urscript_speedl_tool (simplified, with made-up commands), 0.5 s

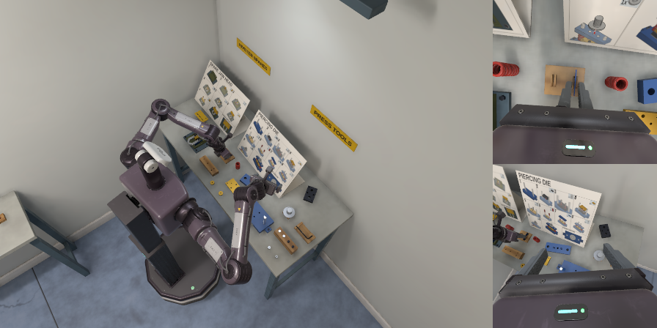R 117 1383 752, 30 73 61, 89 0 -45, 110. L -97 1693 1093, 26 94 20, 61 0 -79, 13. Base. Camera 2591, 1 85 52, 100 -1 0

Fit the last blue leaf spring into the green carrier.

right: speedl(in_tool([0.000, 0.000, 0.000, 0.00, 0.00, 0.00]), a=5)
right: rq_move(0)
left: speedl(in_tool([-0.006, 0.001, 0.014, 0.00, 0.00, 0.00]), a=5)
left: rq_move(255)
set_base([0.000, 0.000, 0.000])
